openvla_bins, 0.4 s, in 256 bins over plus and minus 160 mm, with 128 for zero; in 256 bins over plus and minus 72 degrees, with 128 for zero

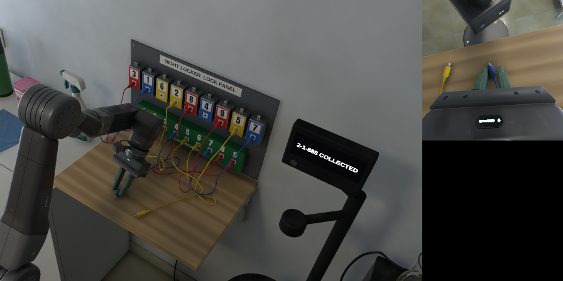R -286 151 1286, -44 88 20, -77 -48 41, 23. Base. Camera 1858, 12 -75 -65

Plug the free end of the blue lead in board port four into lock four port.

128 131 130 128 128 128 0 128 128 128
